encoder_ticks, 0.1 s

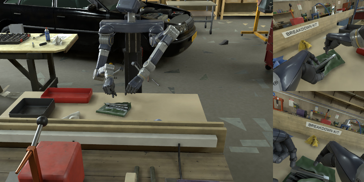R joints 16 33 -38 90 2 -57 47, 642 -83 931, 40 33 -85, 91 -24 33, 0, tips 11 61 117, 22 26 113, 6 49 64, -10 43 56, -22 42 51. L joints 18 110 -138 79 14 10 143, 587 4 935, -11 -46 -88, -93 37 -7, 17, tips 15 -24 125, 15 -69 125, 7 -43 74, -10 -40 66, -21 -39 59. Torso joints 560. Base. Camera 2276 159 1744, -90 -5 -43, -5 100 -1
2233,2420,1618,3075,2074,1400,2582,0,11,61,117,22,26,113,6,49,64,-10,43,56,-22,42,51,2253,3302,482,2946,2205,2165,3675,17,15,-24,125,15,-69,125,7,-43,74,-10,-40,66,-21,-39,59,560,0,0,2048

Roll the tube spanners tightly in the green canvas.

2248,2487,1633,3021,2218,1366,2511,0,13,43,124,18,52,126,6,45,67,-10,42,60,-21,40,54,2222,3300,453,2924,2210,2175,3692,17,15,-24,125,15,-69,125,6,-43,74,-10,-40,66,-21,-40,59,560,0,0,2048
